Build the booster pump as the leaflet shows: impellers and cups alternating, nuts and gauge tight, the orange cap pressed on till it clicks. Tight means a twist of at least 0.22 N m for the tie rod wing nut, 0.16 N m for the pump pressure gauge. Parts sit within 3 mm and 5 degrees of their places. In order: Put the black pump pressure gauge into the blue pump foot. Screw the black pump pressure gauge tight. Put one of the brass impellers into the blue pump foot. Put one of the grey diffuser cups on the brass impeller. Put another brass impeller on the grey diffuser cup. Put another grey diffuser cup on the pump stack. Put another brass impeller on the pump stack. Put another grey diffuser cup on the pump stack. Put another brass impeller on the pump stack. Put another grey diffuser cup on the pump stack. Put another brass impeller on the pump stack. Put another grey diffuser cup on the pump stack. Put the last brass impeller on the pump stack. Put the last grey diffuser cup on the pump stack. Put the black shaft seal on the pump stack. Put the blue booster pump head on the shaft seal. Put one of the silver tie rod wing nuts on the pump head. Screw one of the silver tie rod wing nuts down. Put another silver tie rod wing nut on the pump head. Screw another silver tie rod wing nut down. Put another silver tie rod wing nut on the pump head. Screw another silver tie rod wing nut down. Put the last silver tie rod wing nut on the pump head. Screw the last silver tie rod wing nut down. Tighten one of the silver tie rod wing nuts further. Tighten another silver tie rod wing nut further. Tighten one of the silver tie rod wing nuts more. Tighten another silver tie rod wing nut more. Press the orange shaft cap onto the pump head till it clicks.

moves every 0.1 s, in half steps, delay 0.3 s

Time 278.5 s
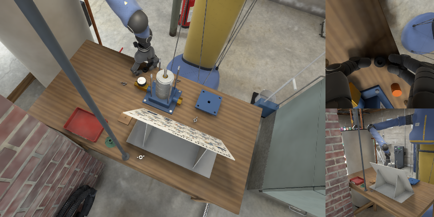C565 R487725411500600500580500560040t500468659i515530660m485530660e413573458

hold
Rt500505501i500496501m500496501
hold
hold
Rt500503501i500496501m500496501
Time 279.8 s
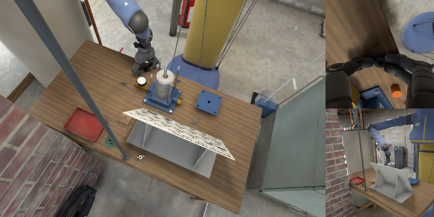C565 R487726411500600500580500560023t500475658i515521659m485521659e413574458

Rt500503500i500498500m500499500
Rt500505498i500497499m500498499
Rt500505498i500496499m500497499
hold
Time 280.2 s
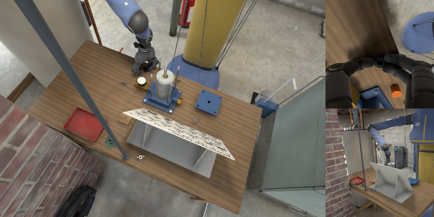C565 R487726411500600500580500560022t500475658i515521659m485518659e413574458

Ri500495499m500496499
hold
R500498500
R500490500
R503472499500498500500
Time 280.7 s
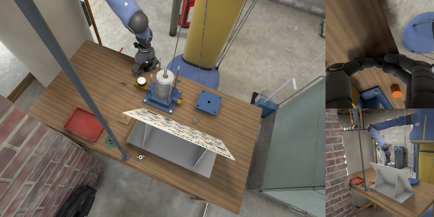C565 R487726411500600500580500560020t500476657i515520659m485518659e413574458

R506448496500496500500t500504499i500496499m500497499
R510424491500494500500i500497499m500498499e493454502
R515404484500490500500e496434494
R517390477502484501500i500496498m500497499
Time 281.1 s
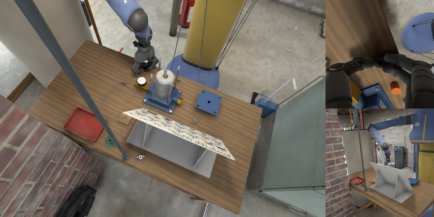C565 R487722411500600500579500561020t500476657i515520660m485518659e413572458

R520382469504482501500i500495498
R521378467504480501500t500505498m500496498
R522376465502480501500m500495498e513418483
R524380464502480501500e515416482
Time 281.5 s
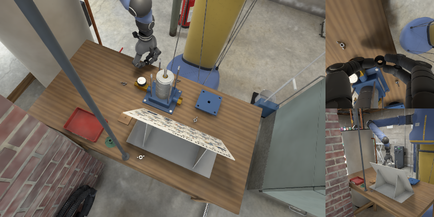C565 R489701407500600500573500568020t500477658i515520660m485518660e412559457

R527384463504478501500e521424478
R530400454504480500500e525436473
R537420441504480500500
R544448429502480501500
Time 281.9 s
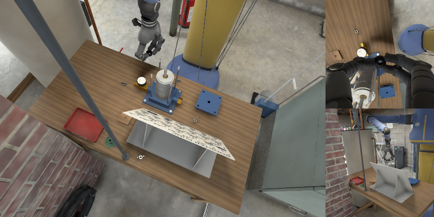C565 R494672398500600501560499580019t500477658i515520660m485518660e416537452

R553474417502480501500t500504499m500496499
R551492417503482499500m500497499
R547502426503486499500e554504437
R535506447500490500500e540502455
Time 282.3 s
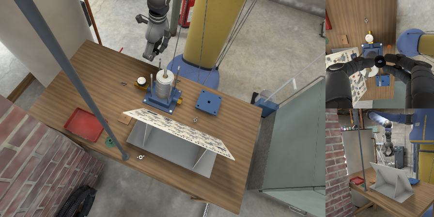C565 R502660385500600502549498587019t500477658i515520660m485518660e422530444

R523502468497492501500i500496499
R512498485
R506498496
hold
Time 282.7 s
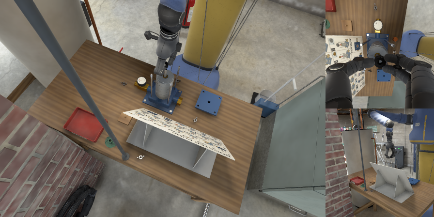C565 R510661370500600505540496591020t500476658i515520660m485518660e434529431

hold
hold
R504500500
R504502500
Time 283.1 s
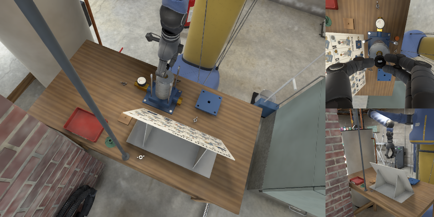C565 R511661369500600504539497592019t500476658i515520660m485518660e436529429

R504506501
R504506501
R504506500
R503506499
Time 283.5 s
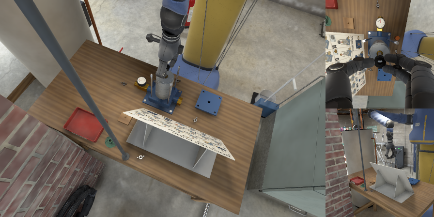C565 R512662369500600504539497592019t500476658i515520660m485518660e436530428

R502508501
R504508501
R504508501500500500500
R504506500
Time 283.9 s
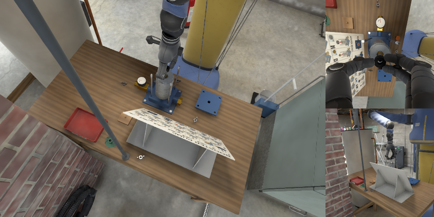C565 R511664368500600504539497592019t500476658i515520660m485518660e436531428

R504508500
R504508501
R504506501i500494497m500496498
hold
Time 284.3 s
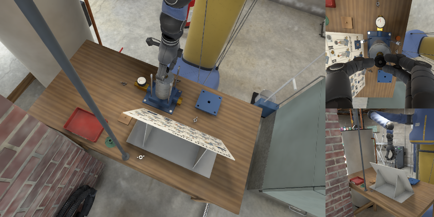C565 R512666369500600504539497592019t500477658i515520660m485518660e436533428

Rt500504499i500495497
Ri500494497
Rt500505498
R504500500
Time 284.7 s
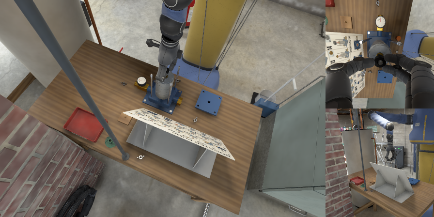C565 R512667369500600504539497592019t500477658i515520660m485518660e436534427

R502508501
R502518501
R504530501
R504532501t500503500i500495498m500497499
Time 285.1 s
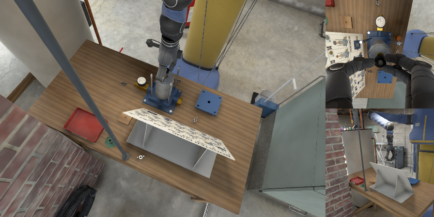C565 R512668369500600504539497592019t500477658i515520660m485518660e436534427

R502526501
R502514501
hold
R504500501
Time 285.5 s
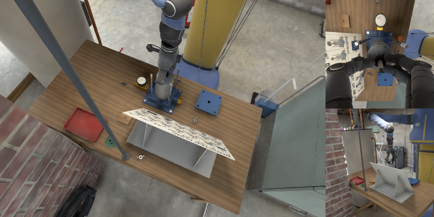C565 R512674369500600504539496592019t500476659i515520660m485518660e437538426

Rt500504498m500496498
R502500501i500494497
Rt500502499i500497499m500498499
R502498501t500500501i500500501m500500501
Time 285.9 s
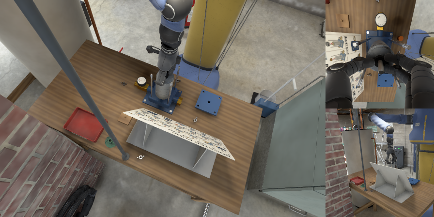C565 R512676369500600504539497592019t500477659i515520660m485517660e437540426

R502496501t500498500i500502500m500502500
Rt500497500i500503500m500503500
R504496501t500496500i500504500m500504500e500496500
R504494501t500493500i500508500m500510500
R503492503t500488503i500515504m500517504
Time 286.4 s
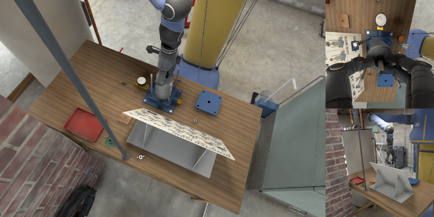C565 R511676369500600504539497592021t500476659i515521661m485518660e437540426

R501490503t500486512i500521517m500523517
R502482501t500477517i500524517m500526517
R504474501t500474513i500522510m500523511
R506466502t500474506i500525503m500525503
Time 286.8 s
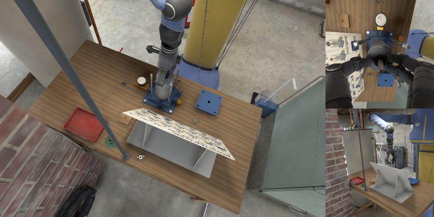C565 R512675369500600504539497592039t500468660i515530662m485529661e437539426

R511448500t500474501i500525500m500524500
R522448500t500483499i500519500m500519500
R537454497m500510500e518474487
R552470494498500499500i500503500e527482478
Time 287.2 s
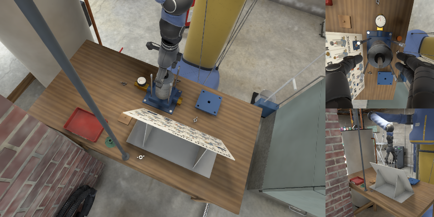C565 R512670369500600504539497592099t500438677i515559678m485559678e436535427

R566482491
R573496489497500501500
R574506490496500500500
R569518492
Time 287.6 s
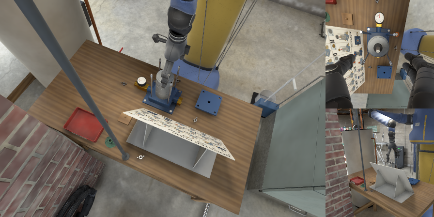C565 R519661368500600503539497592134t500421677i515577678m485578678e440529425

R563530492498500499500
R559542492
R556550493e541538466
R553556495
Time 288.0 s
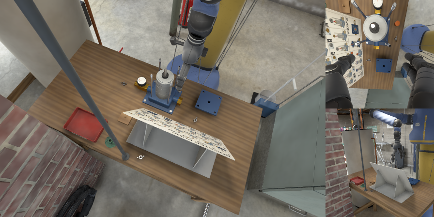C565 R534662365500600501540499592134t500421676i515578678m485578678e450532416

R550558493
R549560495
R550560493
R552560494
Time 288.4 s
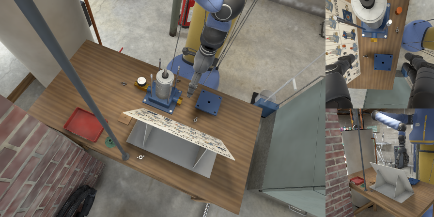C565 R547675363500600501540499592134t500421676i515578678m485578678e462543406

R552558494
R551558496e545546478
R549558495e549544478
R543550495
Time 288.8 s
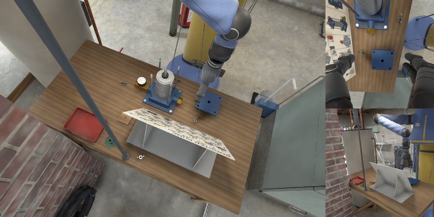C565 R556687362500600501539499592134t500421676i515578678m485578678e469551402

R536542496
R527530497
R517520500
R511508500
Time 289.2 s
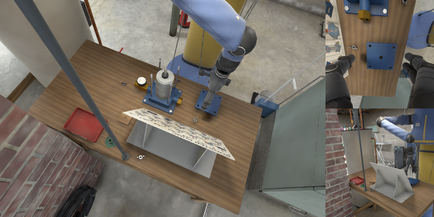C565 R567700360500600501540499592134t500421676i515578678m485578678e480561397

hold
R504498501
hold
hold
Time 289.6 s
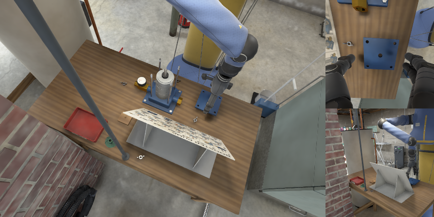C565 R570705360500600500539500592134t500421676i515578678m485578678e483565396

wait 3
R501498503
hold
R502498501
hold
R502500501
